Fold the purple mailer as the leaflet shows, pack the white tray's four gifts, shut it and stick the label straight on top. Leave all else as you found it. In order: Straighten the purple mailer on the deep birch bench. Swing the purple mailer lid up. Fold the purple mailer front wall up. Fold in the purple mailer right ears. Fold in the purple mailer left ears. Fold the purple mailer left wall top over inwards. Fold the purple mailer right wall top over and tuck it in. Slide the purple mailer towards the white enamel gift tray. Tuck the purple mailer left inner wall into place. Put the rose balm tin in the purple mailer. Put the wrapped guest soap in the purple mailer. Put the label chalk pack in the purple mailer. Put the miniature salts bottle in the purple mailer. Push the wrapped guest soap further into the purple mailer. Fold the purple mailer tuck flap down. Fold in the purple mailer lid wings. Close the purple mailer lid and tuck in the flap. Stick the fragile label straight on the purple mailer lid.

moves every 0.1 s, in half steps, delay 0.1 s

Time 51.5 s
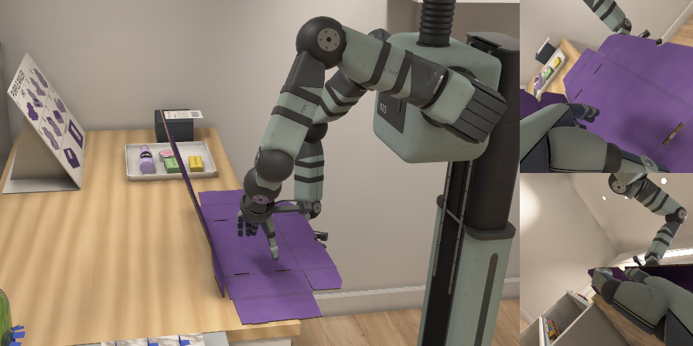C522 R539701606506554416504416446046t550567570i522620581m504631584r485622581e544639678 L508662552501600494521494402080t521523596i518392592m504391592r489392590e534554542

Lt493509493
Lt496503497
Lt499501498
L503506500t498500499
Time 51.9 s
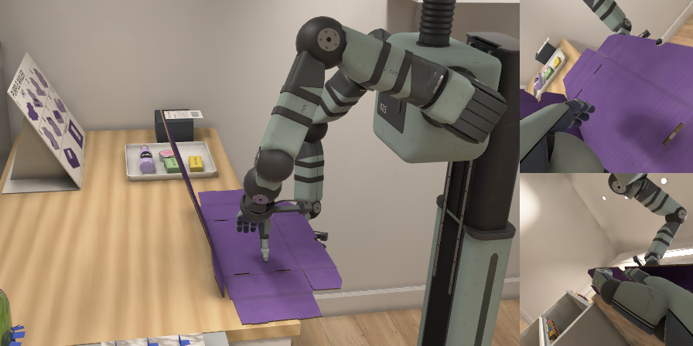C522 R539701606506554416504416446046t550567570i522620581m504631584r485623581e544639678 L508662552501600494521494402080t513531590i518390590m503389591r489389588e534554542

R501494502 L501528504500498500500t499500499e493518480
R501492504500498500500 L500548507e489534474
R500490507e498490514 L500550503
R500490507e499490516 L500544500501498502500
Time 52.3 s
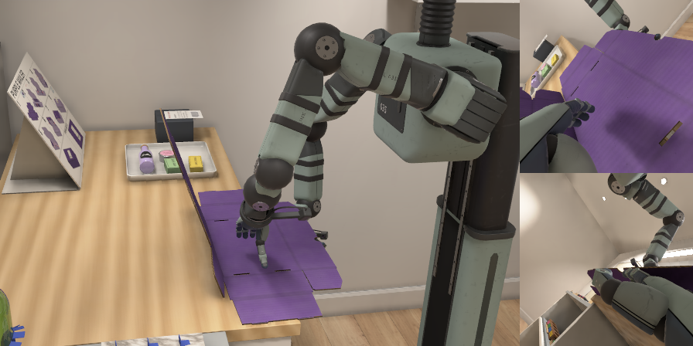C522 R539700606506554416505416446046t550567570i522620581m504631584r485623581e543637679 L508670553502600494521494402080t512531589i518390590m503389591r489389588e532560538

R501490509 L503534498
R503486505500498500500 L505528497
R509474506504498499500 L503524493
R513464505508500501500m500502497 L504524492
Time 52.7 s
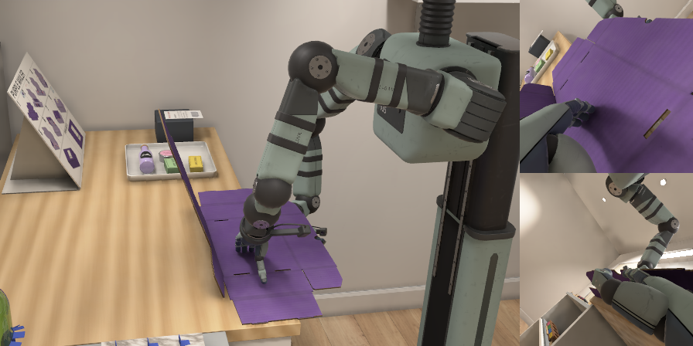C522 R539697608507555417505416445046t550567570i522620581m503630585r485623581e540633682 L507675552501600496522496403080t512531589i518390590m504388589r489389588e531565536

R512458506514500502500m500504494 L504520495m500502502
R509454506516502501500m501504494r500504495 Li499502501m500504504
R503452508518504502500m502504494r500504495 Lm500505505
R499452508524504503500m503504494r501504495 Lm499506506
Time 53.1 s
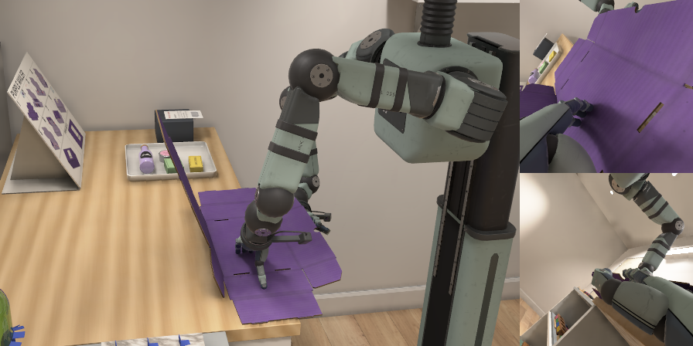C522 R541690610506564423504423436045t550567570i522620581m503628587r485620584e531618688 L507676552499600499523499403080t513531588i518388588m504386587r489388588e531567534

R491452509527502503500m502504494r502504495 Li499504503m499507507
R486452508530500504500m501504494r502504495 Lm499508507
R481452508531500503500m499504494r501504495e482402523 Lm499508508
R481456508533500501500m498503496r498504495e489406520 Lt500500501i499504503m500509508
